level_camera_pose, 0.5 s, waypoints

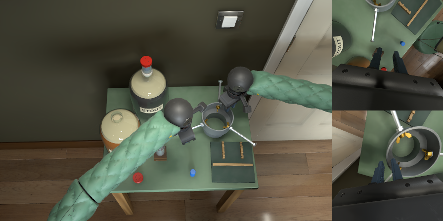R 253 1178 601, 0 100 0, -81 0 -59, 19. L 64 1084 440, 14 99 6, 37 0 -93, 30. Base. Camera 1297, 0 90 44, 100 0 0
R563795400500600500419500441019 L516771360514599506537500407030 B500500500

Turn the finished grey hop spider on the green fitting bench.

R563798400501600500420501441019 L516771360515599506537500407030
